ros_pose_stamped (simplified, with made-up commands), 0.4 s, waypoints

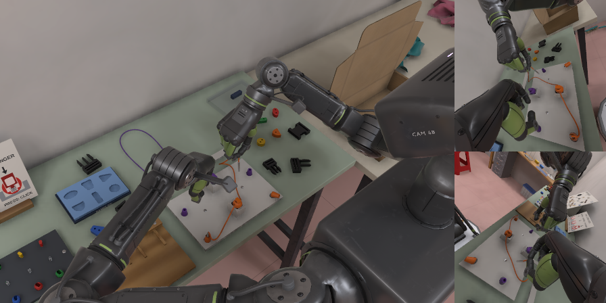R 452 -60 95, -3 3 -100, -10 99 3, 0, tips 18 39 106, 19 51 107, 7 45 63, -10 43 56, -22 41 51. L 422 69 91, -2 -4 -100, -53 85 -3, 7, tips 17 -31 107, 18 -63 108, 6 -43 74, -10 -40 66, -21 -39 59. Base. Camera -49 461 901, 48 -47 -74, -63 -77 8
right_pose: {position: {x: 0.4519, y: -0.0603, z: 0.0948}, orientation: {x: 0.050, y: -0.999, z: -0.013, w: 0.014}}
right_gripper: {position: 0.0000}
right_thumb: {thumb_x: 0.0177, thumb_y: 0.0386, thumb_z: 0.1058}
right_index: {index_x: 0.0193, index_y: 0.0507, index_z: 0.1074}
right_middle: {middle_x: 0.0069, middle_y: 0.0447, middle_z: 0.0627}
right_ring: {ring_x: -0.0102, ring_y: 0.0427, ring_z: 0.0557}
right_little: {little_x: -0.0217, little_y: 0.0414, little_z: 0.0507}
left_pose: {position: {x: 0.4216, y: 0.0686, z: 0.0905}, orientation: {x: 0.276, y: -0.961, z: 0.017, w: 0.013}}
left_gripper: {position: 0.0075}
left_thumb: {thumb_x: 0.0171, thumb_y: -0.0309, thumb_z: 0.1066}
left_index: {index_x: 0.0179, index_y: -0.0633, index_z: 0.1082}
left_middle: {middle_x: 0.0062, middle_y: -0.0434, middle_z: 0.0740}
left_ring: {ring_x: -0.0098, ring_y: -0.0404, ring_z: 0.0656}
left_little: {little_x: -0.0210, little_y: -0.0390, little_z: 0.0594}
base: {forward: 0.0000, left: 0.0000, turn_left: 0.000}

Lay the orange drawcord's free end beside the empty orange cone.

right_pose: {position: {x: 0.3898, y: -0.0772, z: 0.0924}, orientation: {x: -0.094, y: -0.995, z: -0.018, w: 0.020}}
right_gripper: {position: 0.0002}
right_thumb: {thumb_x: 0.0187, thumb_y: 0.0453, thumb_z: 0.1024}
right_index: {index_x: 0.0204, index_y: 0.0449, index_z: 0.1037}
right_middle: {middle_x: 0.0069, middle_y: 0.0444, middle_z: 0.0629}
right_ring: {ring_x: -0.0103, ring_y: 0.0429, ring_z: 0.0554}
right_little: {little_x: -0.0210, little_y: 0.0406, little_z: 0.0514}
left_pose: {position: {x: 0.4790, y: 0.0537, z: 0.0766}, orientation: {x: 0.166, y: -0.985, z: 0.014, w: 0.033}}
left_gripper: {position: 0.0072}
left_thumb: {thumb_x: 0.0181, thumb_y: -0.0319, thumb_z: 0.1066}
left_index: {index_x: 0.0172, index_y: -0.0637, index_z: 0.1081}
left_middle: {middle_x: 0.0062, middle_y: -0.0432, middle_z: 0.0740}
left_ring: {ring_x: -0.0099, ring_y: -0.0403, ring_z: 0.0654}
left_little: {little_x: -0.0206, little_y: -0.0391, little_z: 0.0594}
base: {forward: 0.0000, left: 0.0002, turn_left: 0.000}
